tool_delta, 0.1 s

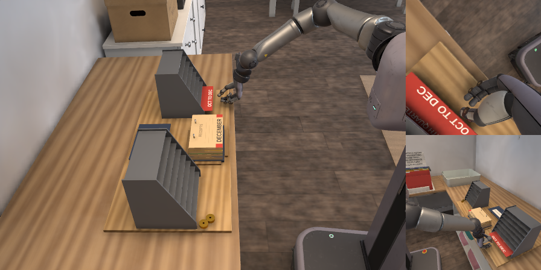R 32 752 1144, -87 49 8, 49 87 -5, 10, tips 12 28 105, 20 51 105, 5 51 105, -8 34 55. Base. Camera 1561, -4 64 77, 100 6 0

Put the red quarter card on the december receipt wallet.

R511497523499496497499t500500500i500500500m500500500r500499500
